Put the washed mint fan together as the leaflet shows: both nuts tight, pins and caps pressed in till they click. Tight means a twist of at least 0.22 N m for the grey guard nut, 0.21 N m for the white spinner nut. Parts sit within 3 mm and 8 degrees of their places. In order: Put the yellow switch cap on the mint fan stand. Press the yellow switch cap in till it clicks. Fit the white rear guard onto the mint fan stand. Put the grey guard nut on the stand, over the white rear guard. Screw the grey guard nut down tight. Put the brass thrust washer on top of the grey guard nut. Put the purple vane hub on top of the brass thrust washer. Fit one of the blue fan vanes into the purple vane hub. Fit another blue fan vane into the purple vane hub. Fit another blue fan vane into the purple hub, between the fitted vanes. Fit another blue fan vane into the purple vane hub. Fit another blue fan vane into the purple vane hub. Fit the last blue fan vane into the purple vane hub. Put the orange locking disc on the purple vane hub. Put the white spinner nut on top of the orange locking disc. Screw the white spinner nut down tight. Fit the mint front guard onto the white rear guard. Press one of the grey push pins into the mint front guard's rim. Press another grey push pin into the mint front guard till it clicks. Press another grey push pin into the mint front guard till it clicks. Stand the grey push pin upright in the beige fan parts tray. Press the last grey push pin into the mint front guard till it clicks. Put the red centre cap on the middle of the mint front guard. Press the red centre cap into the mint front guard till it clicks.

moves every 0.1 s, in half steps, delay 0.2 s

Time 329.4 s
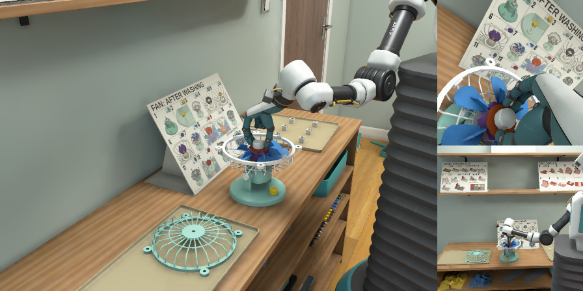C524 R528613512501600500413501549035t515522624i524572625m507572625r490541565l479540559e618584541

R502496500500388500500
R502496498500386500500r500499500
R502496498498386500500
R504498499498386500500
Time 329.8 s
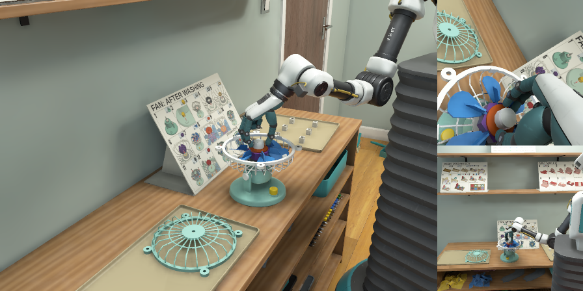C524 R528613512500600501405500470035t515522624i524572625m507572625r490541566l478539560e617589558

R502496498498386498500
R502496498498386498500
R500494500498388498500
R500494500498390498500
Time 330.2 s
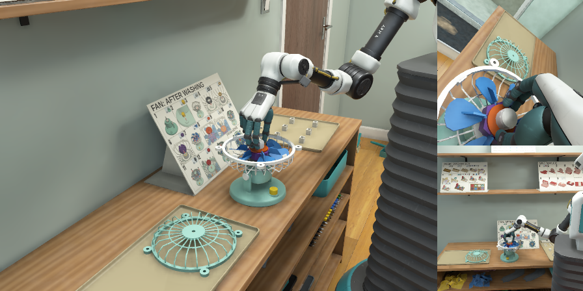C524 R528614512499600501466501406035t515522624i524572625m507572625r490540566l478539560e604583570

R500494500498396498500
R502494498498404498500
R504494499498416498500
R504492499500430498500
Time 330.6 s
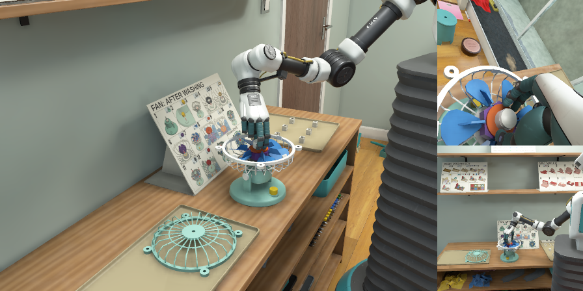C524 R528614512499600500532501405035t515522624i524572625m507572625r490540566l478539560e589569561

R504494499500444500500
R504494501500466500500
hold
hold
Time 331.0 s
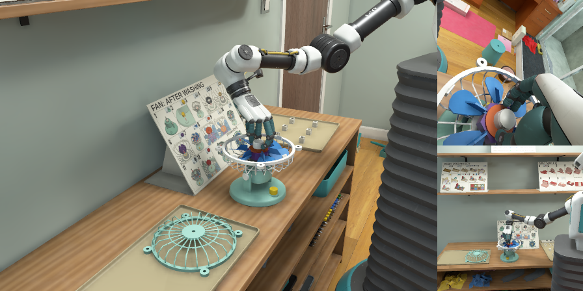C524 R528614512500600499572499431035t515522624i524572625m507572625r490540566l478539560e582556549

hold
Rt500505500i500496500m500496500
hold
Ri500496500m500495500
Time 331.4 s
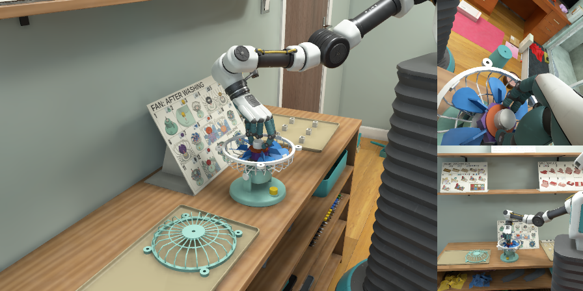C524 R528613512500600500573499432035t515522624i524572625m507572625r490540566l478539560e582556549

Rt500499500i500496500m500495500
Ri500496500m500495500
Ri499496500m500501500
Rt500504500i499500500m500499500
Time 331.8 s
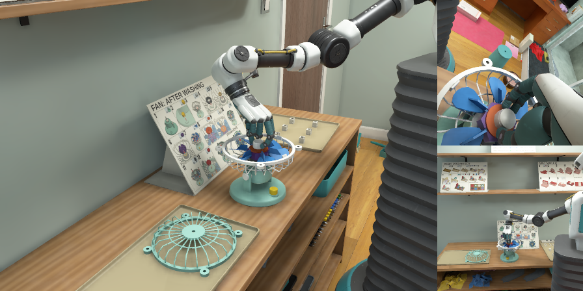C524 R528613512500600500573499431028t515523625i524566625m507566626r490540566l478539560e582556549

Rt500510498i499498499m499496498r500501499l501501498
Rt500512497i499497499m499494498r500500497
Rt500509498m500496498r500500497l501500497
Rt500509498i500495499m500495498r500500497l501500497
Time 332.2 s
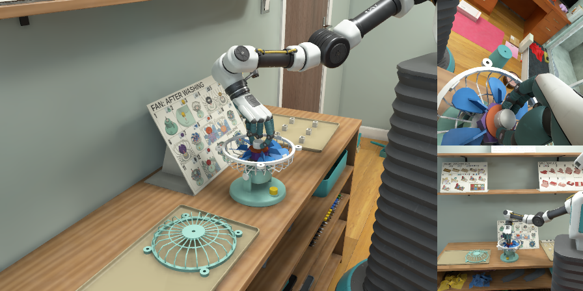C524 R528614512500600500573499431025t515526624i523566625m506566625r490540564l479540558e582556549

Rr500500497
Rr500500497l500500498
Ri499496499r500500497l500500498
R504496499500502502500
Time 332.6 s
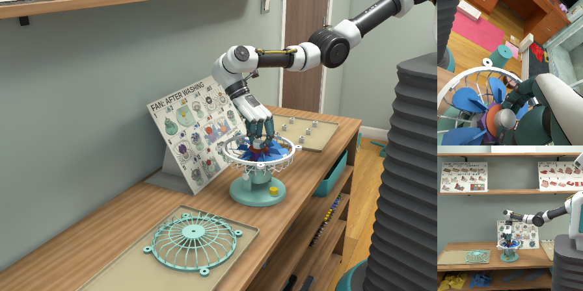C524 R528614512500600500573499431025t515526624i524565625m506566625r490540561l479539555e582556549

R504496499500520502500r500501497l500501498
R504496501500542500500
R504496501500566500500t500511498i499495499l500501498
R504496501500580500500r500501499
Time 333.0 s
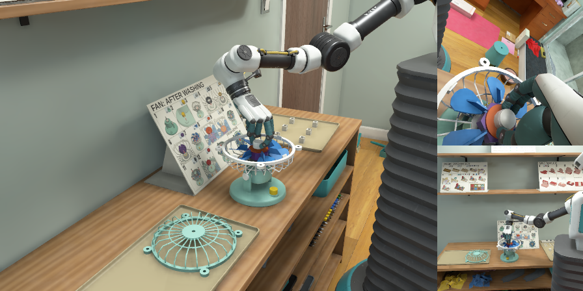C524 R528614512500600500562500421025t515526624i524565625m506566625r490541557l479540553e585562554

R504496499500588500500t501511497m500494498l500501499
R502496498500592500500t502513497i499494498m500493498r499501499
R502496498500592502500r499501499
R502496498498590502500r500502499
